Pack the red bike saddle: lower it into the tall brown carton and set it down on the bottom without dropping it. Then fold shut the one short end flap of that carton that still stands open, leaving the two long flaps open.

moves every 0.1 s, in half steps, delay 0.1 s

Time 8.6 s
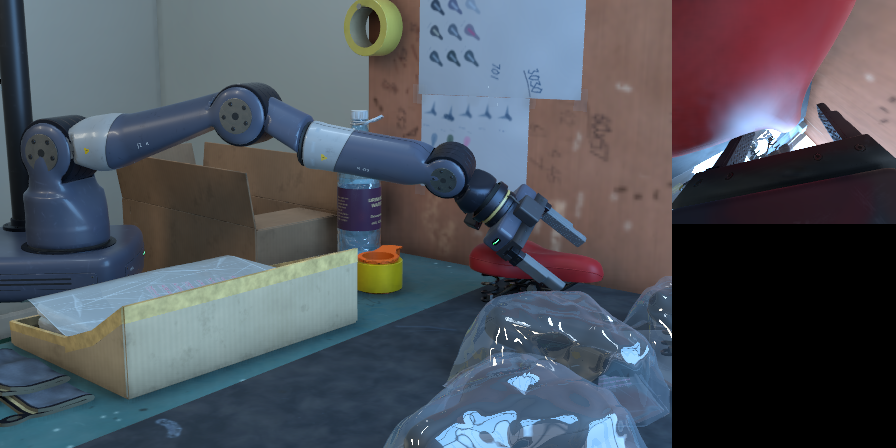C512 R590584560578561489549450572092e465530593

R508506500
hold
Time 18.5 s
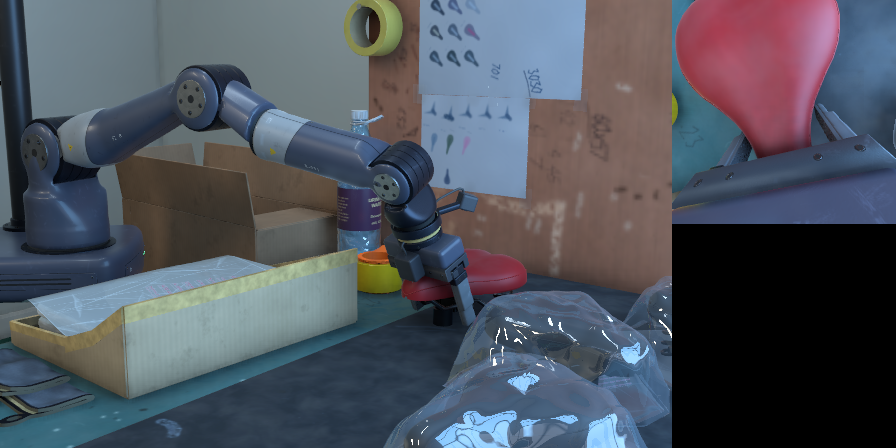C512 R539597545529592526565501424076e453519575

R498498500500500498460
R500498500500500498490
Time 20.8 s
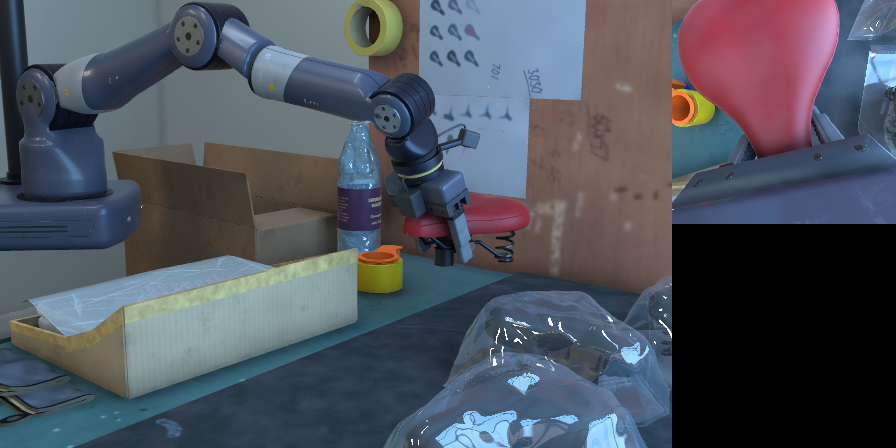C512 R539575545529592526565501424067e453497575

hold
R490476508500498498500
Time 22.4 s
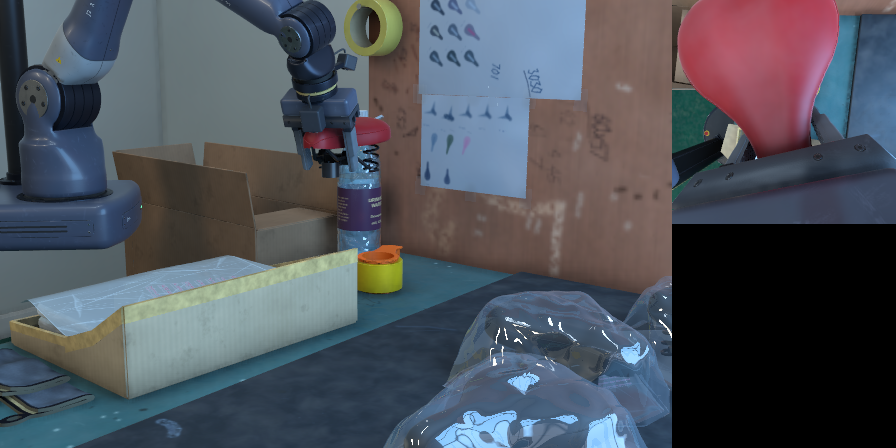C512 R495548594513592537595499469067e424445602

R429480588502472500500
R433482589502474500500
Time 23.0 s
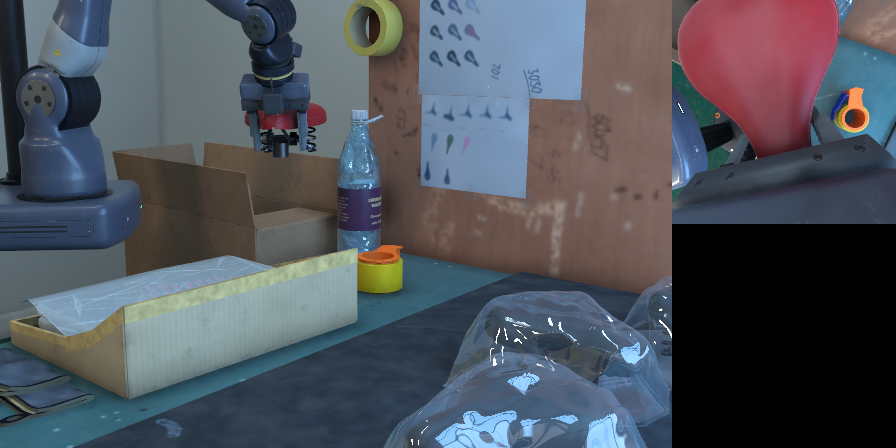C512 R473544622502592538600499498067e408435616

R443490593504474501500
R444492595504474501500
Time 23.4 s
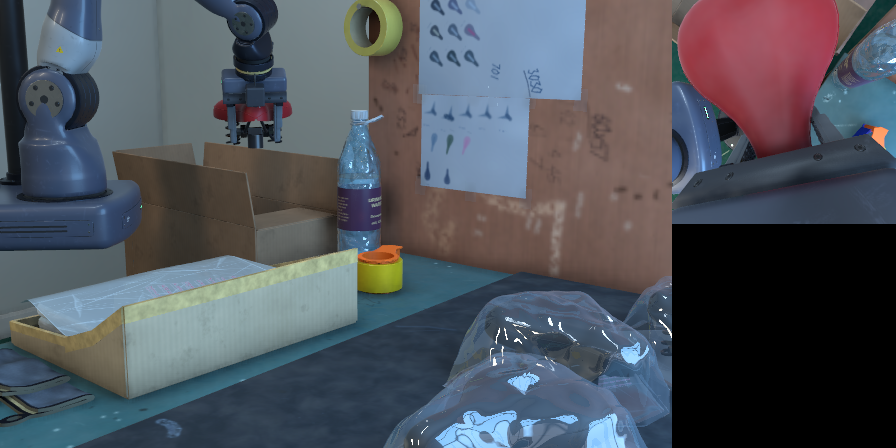C512 R461543642494592538598499518067e400433622

R452494596504474501500
R454496597504476503500
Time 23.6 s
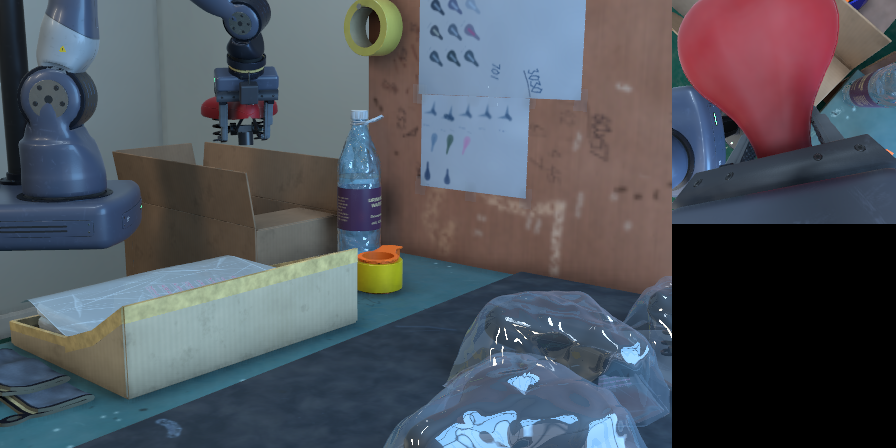C512 R456542653491592537596499527067e397432625

R456498599502474502500
R460500600502474500500
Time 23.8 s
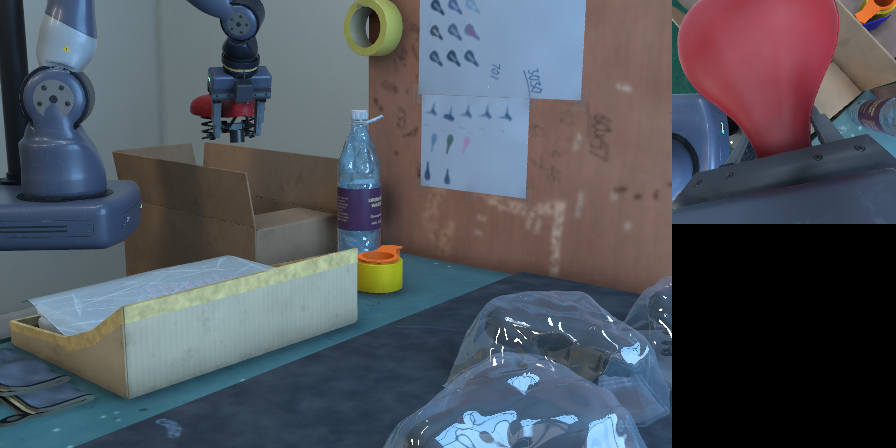C512 R451542663487592536593500536067e396432627

R460500600504474501500
R460500600504476501500
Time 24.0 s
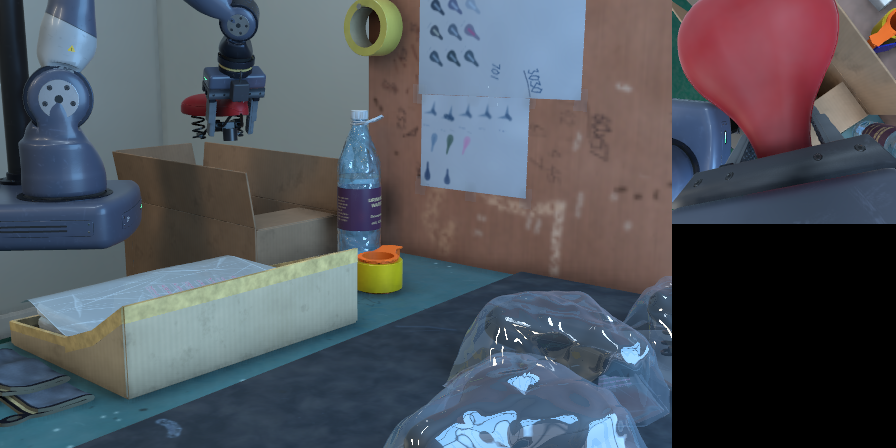C512 R446543674483592534589499545067e397432630

R460498600504476501500
R460498600502474502500
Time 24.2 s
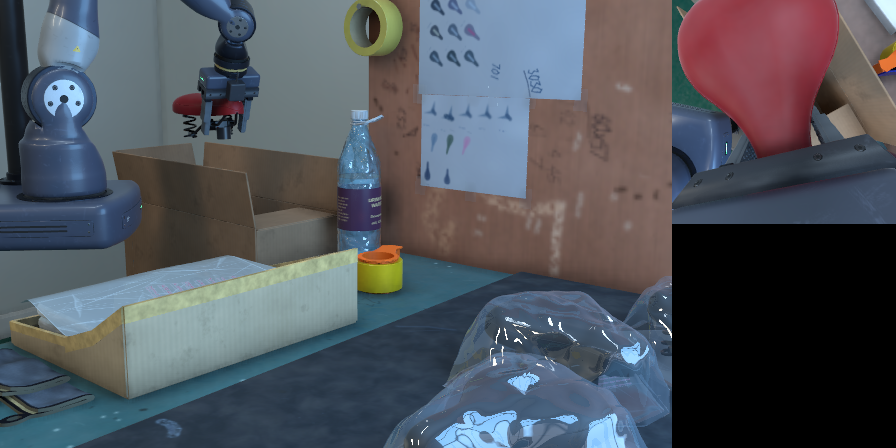C512 R442543685481592533585499553067e398433633

R462500596502476502500
R466500589504478501500
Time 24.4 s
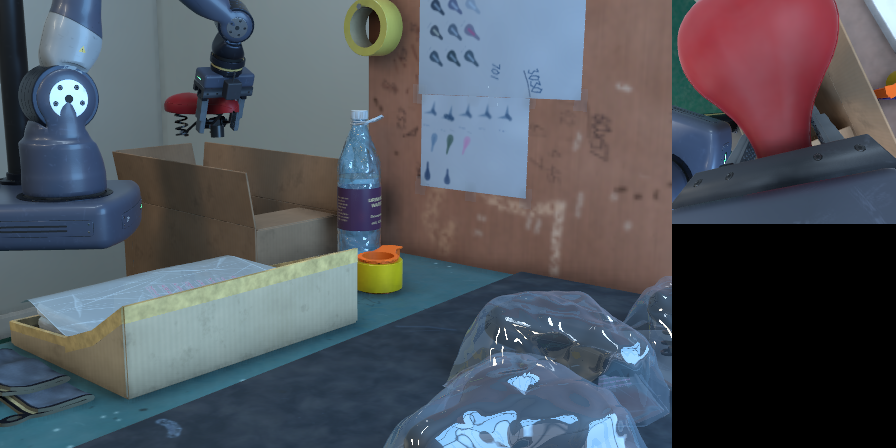C512 R437544695477593530579500561067e399434638

R471498576504480501500
R478498557502486502500
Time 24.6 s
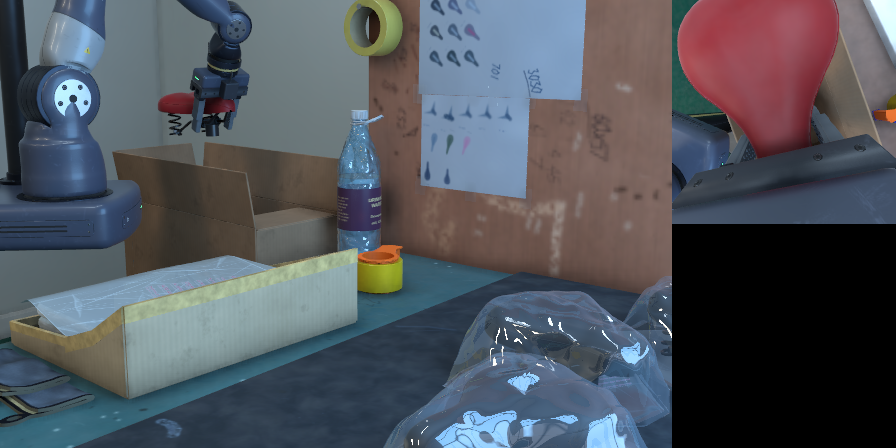C512 R434544704475592529575499567067e400435642

R486498538502490502500
R495496517
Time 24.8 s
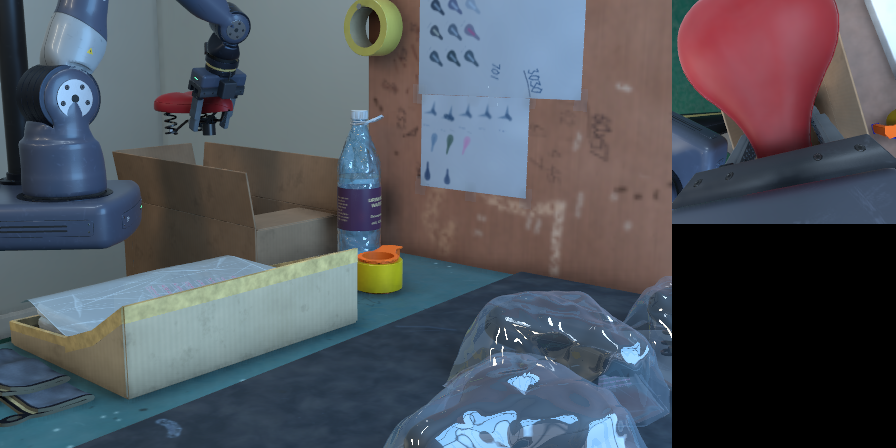C512 R432544708474592528572500570067e401436645

R499496504
hold
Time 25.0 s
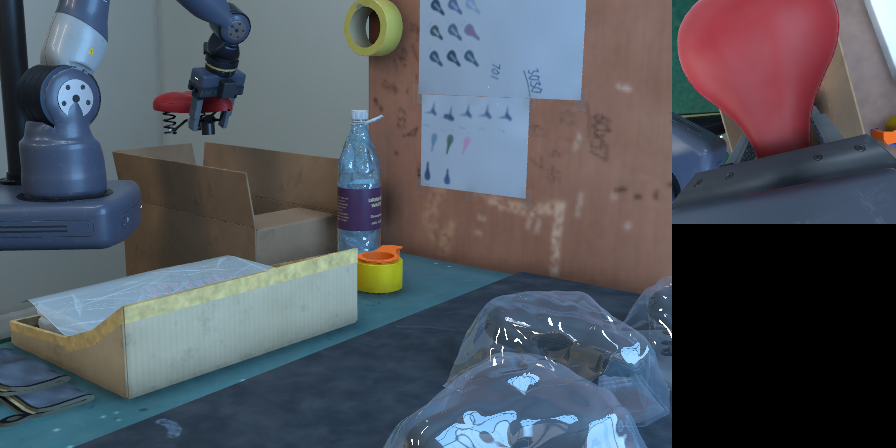C512 R432544709473592528572499570067e401436645

hold
R498498500502500502500
R498500498
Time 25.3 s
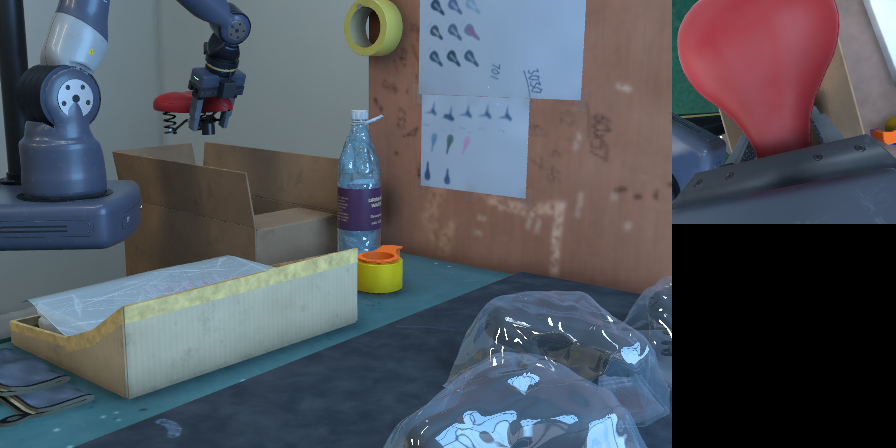C512 R432544709473592528572499570067e401436645

R499520496
R499544496
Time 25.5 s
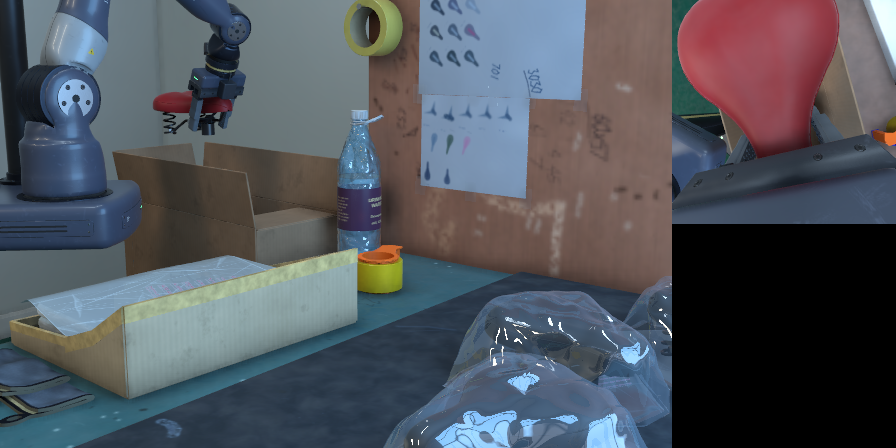C512 R432545709473592528572500570067e402436646

R498572498
R498590498
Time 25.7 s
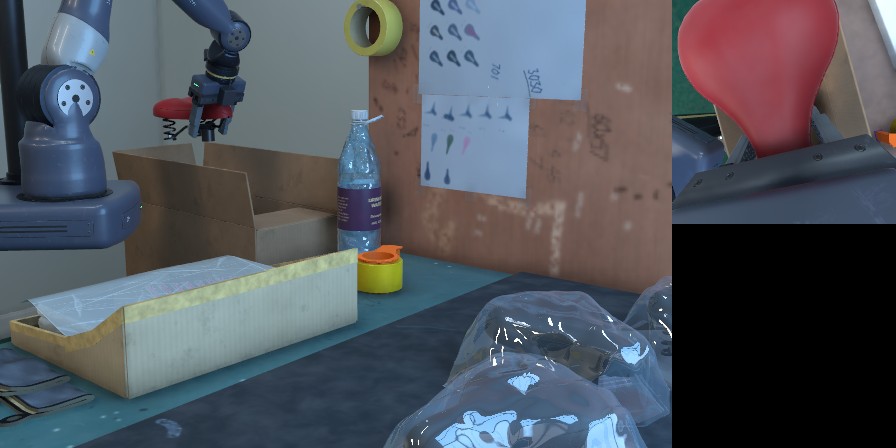C512 R432551709473592528572500570067e406438650

R499600496
R499604496
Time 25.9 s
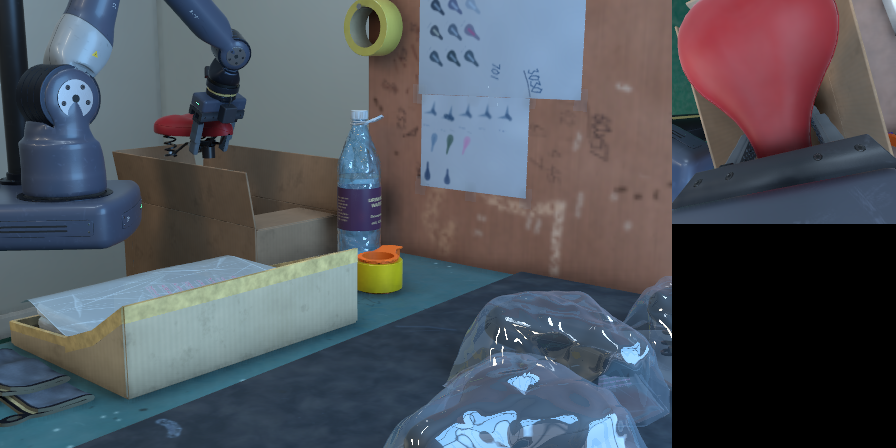C512 R432562709473592528572500570067e412443655

R499608496
R500608498
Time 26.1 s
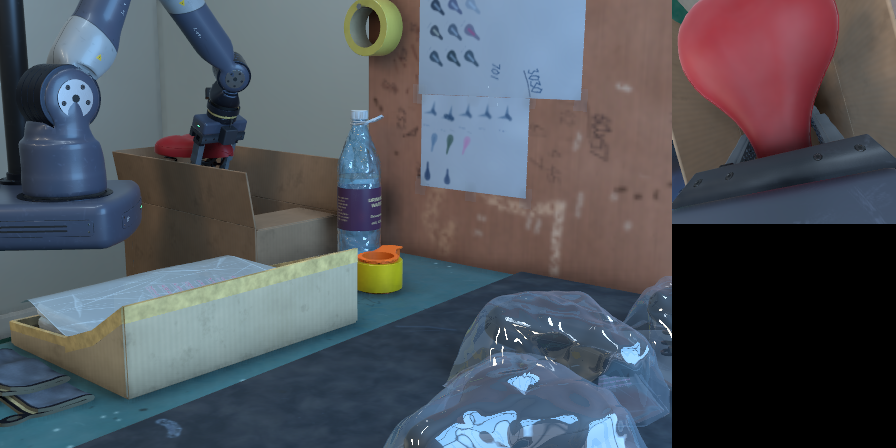C512 R431574709472592528572500570067e418449662

R500606498
R500606498
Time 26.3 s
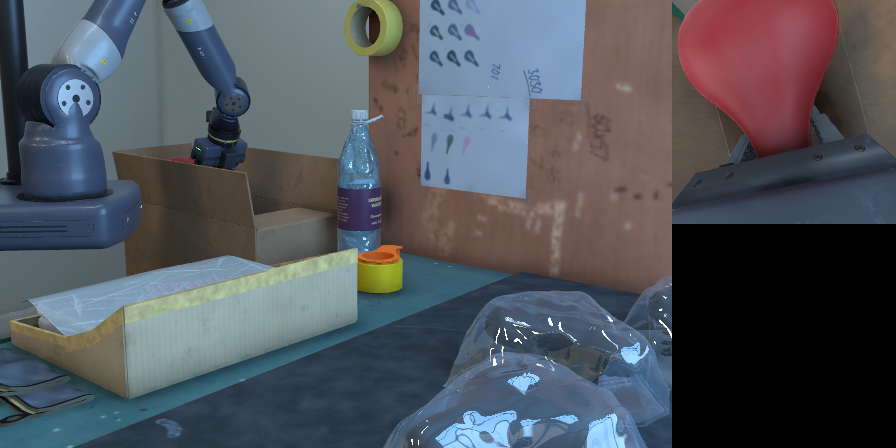C512 R431587709472592528572500570067e425457669

R500604498
R500604498
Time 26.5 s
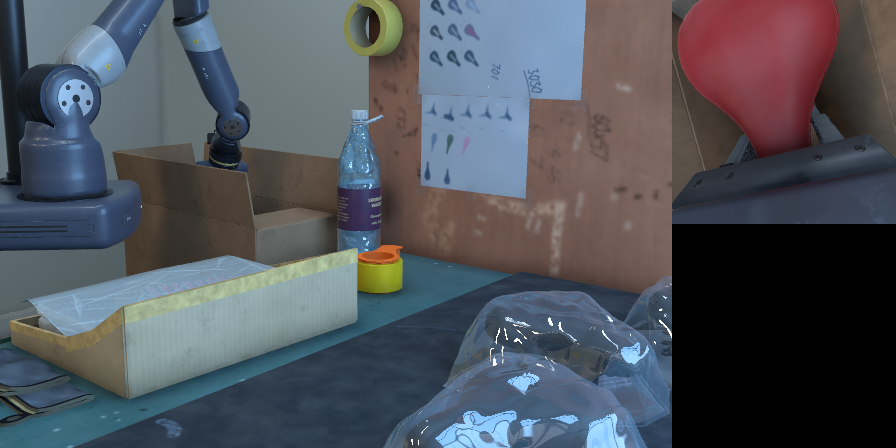C512 R431599709472592528572500570067e430466674

R500606498
R500606500
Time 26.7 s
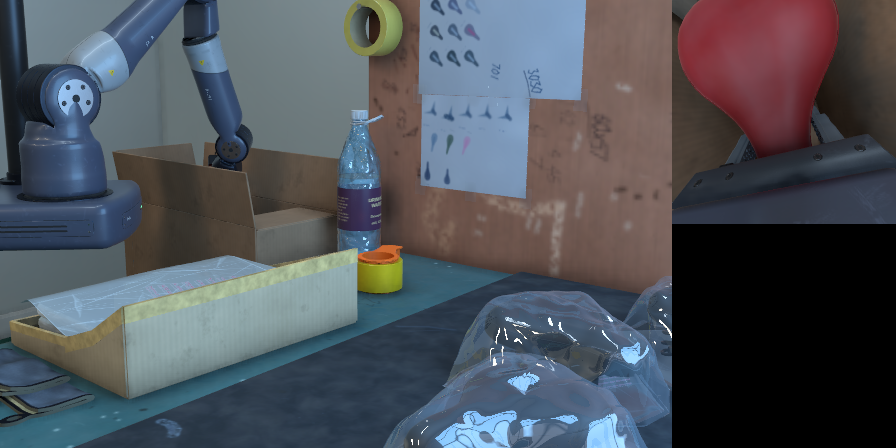C512 R432610709472592528571500570067e435476679

R500608500
R500604500
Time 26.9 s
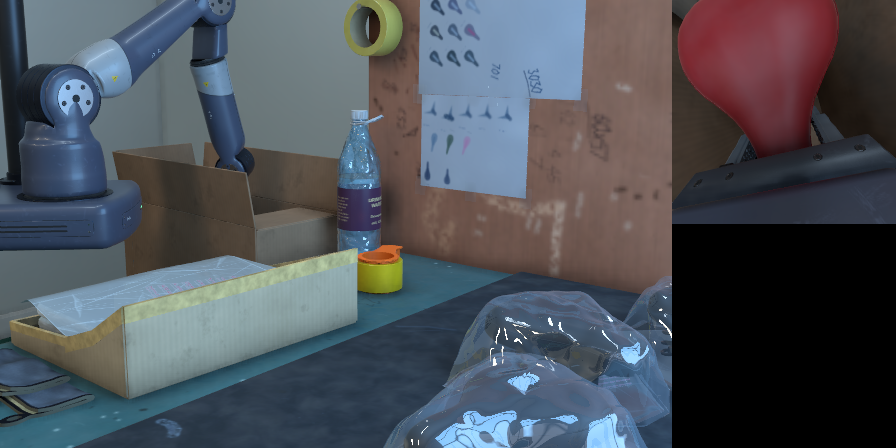C512 R432623709472592528572500570067e439487683

R500606498
R500606498
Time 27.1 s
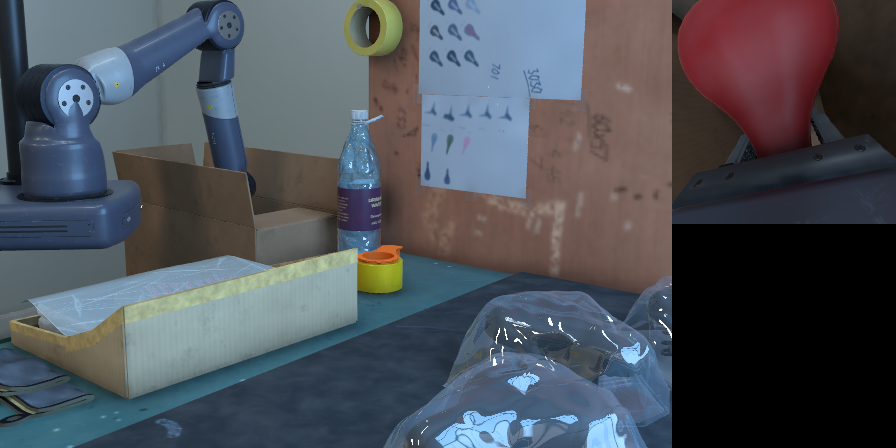C512 R431635709472592528571500570067e442499686

R500606500
R500606500
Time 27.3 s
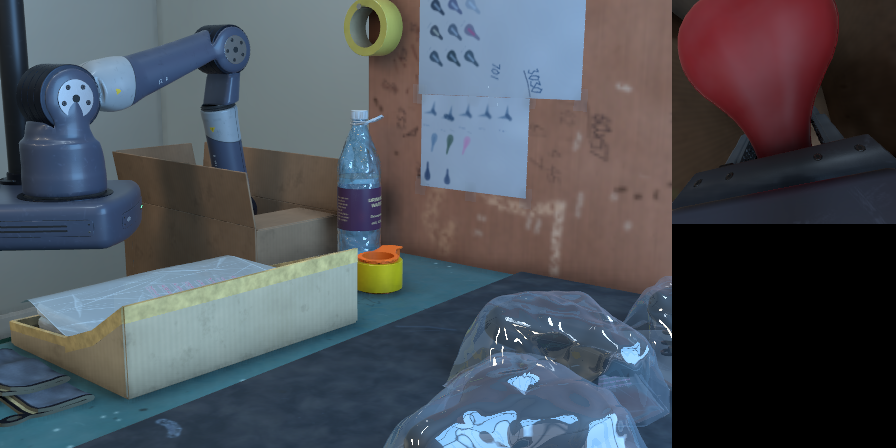C512 R431647709472592528571500570067e443511687

R500604500
R500602500
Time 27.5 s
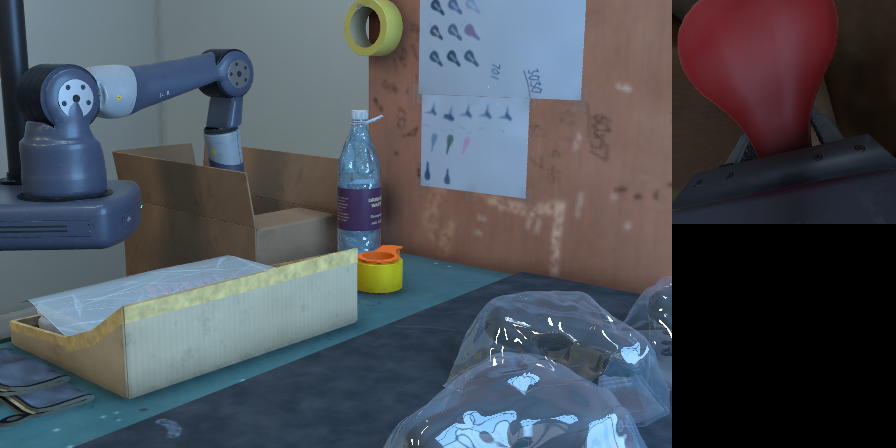C512 R431659709472592528571500570067e444523688

R502586500502502500500
R500572500
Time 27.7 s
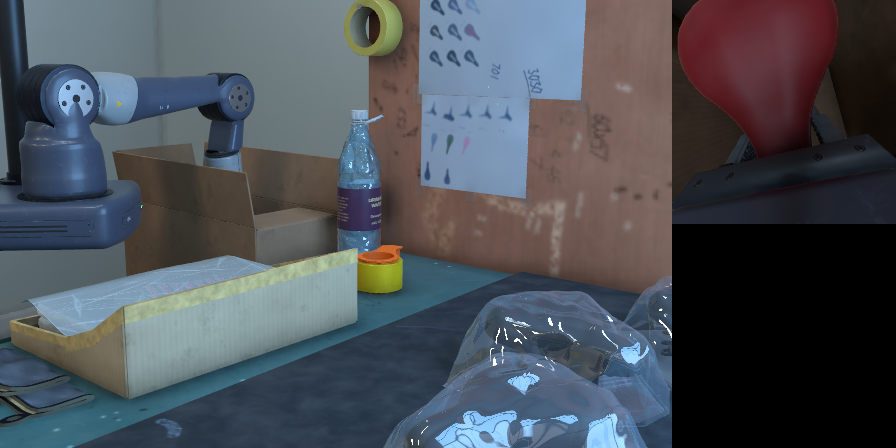C512 R431670709472592528572500570067e443533687

R502552500
R500540500
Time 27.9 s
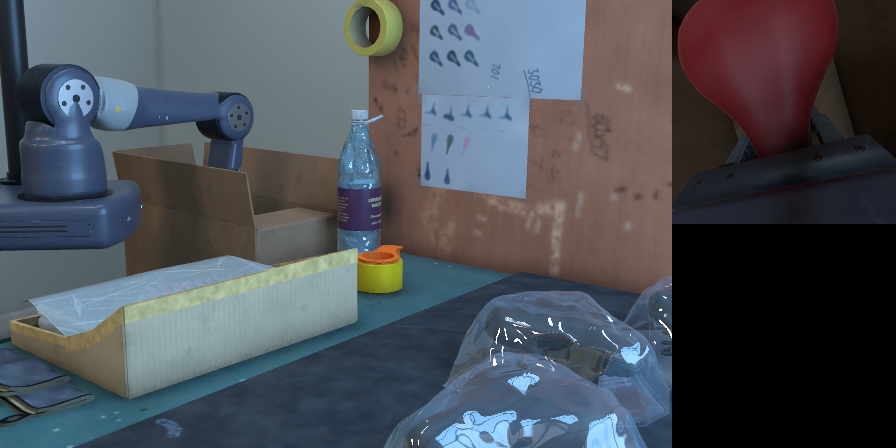C512 R431678709473592528572500569067e443540687

R500530500
R500524500
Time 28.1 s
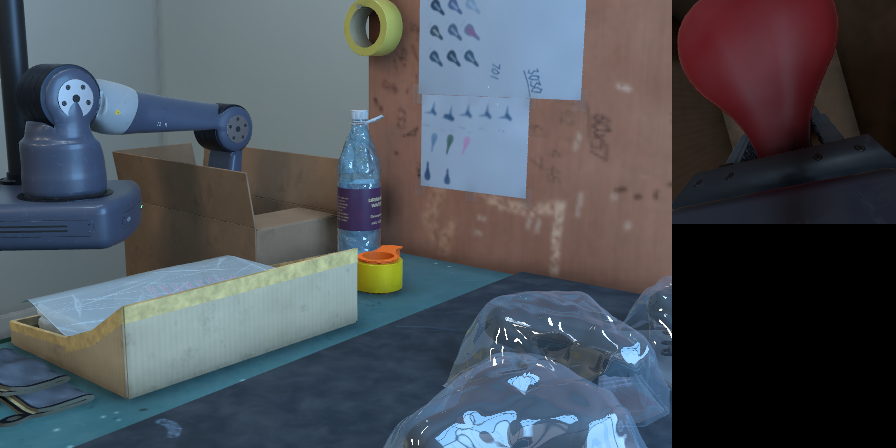C512 R431682709473592528572500569067e442544686

R500512500
hold
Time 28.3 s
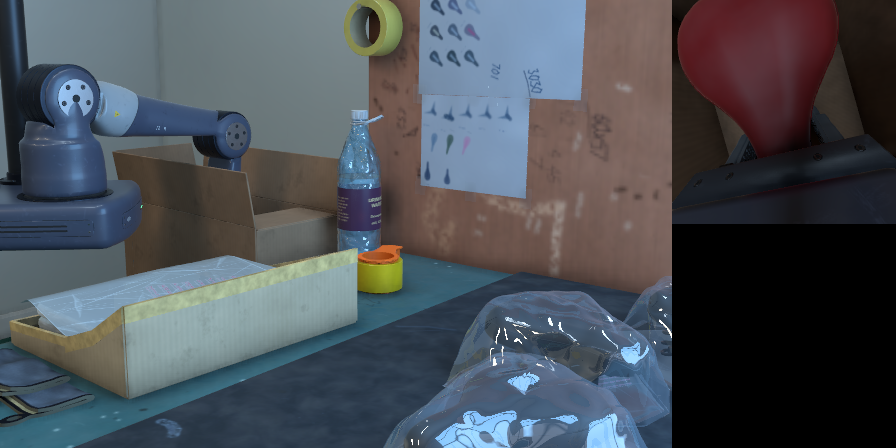C512 R431685709473592529572500569067e442546686

R500498498
hold
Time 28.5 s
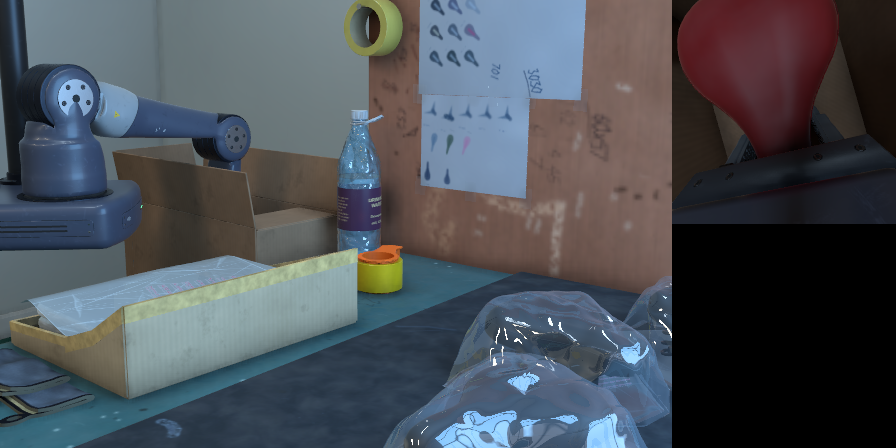C512 R431685709472592529572500569067e442546685

hold
hold
R500502500500500500522
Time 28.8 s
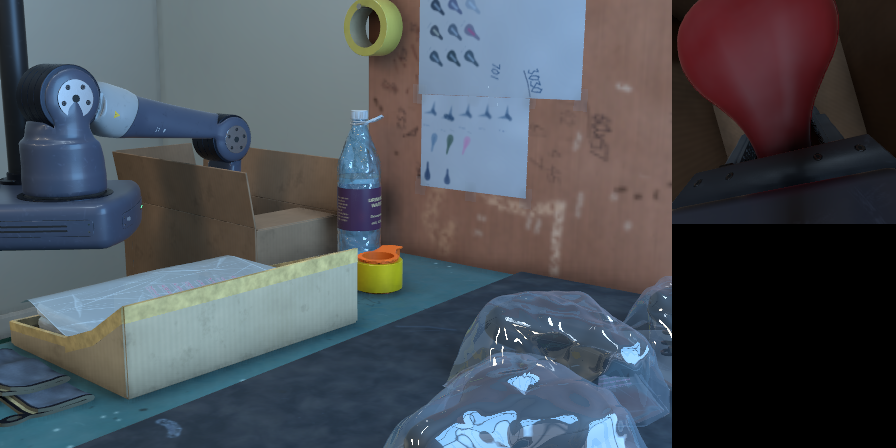C512 R431685709472592529572500569067e442546685

hold
hold
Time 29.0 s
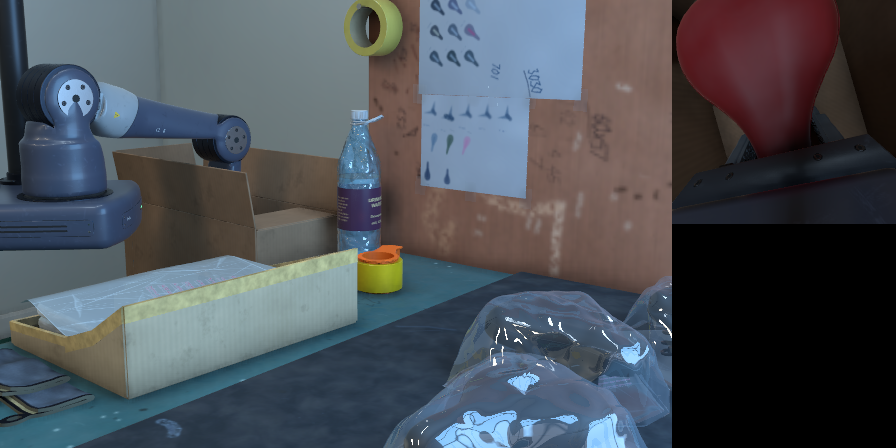C512 R432685709472592529572500569076e442547685

hold
R498500498
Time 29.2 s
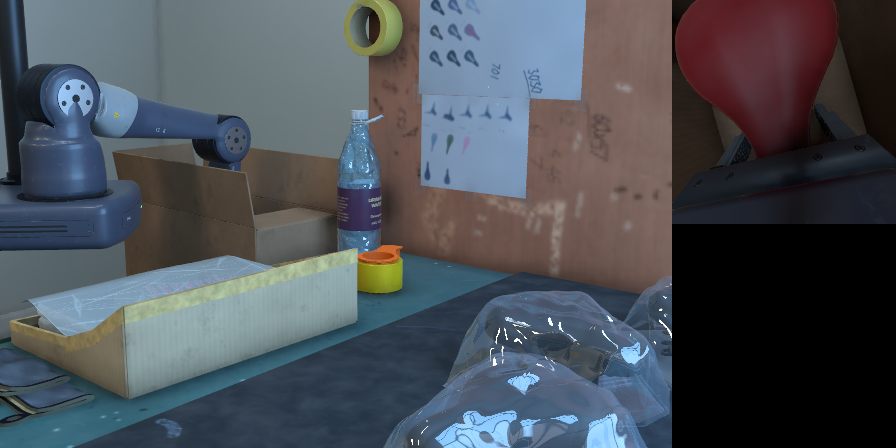C512 R432685709472592529572500569089e442547685

hold
R500496498
R501478496
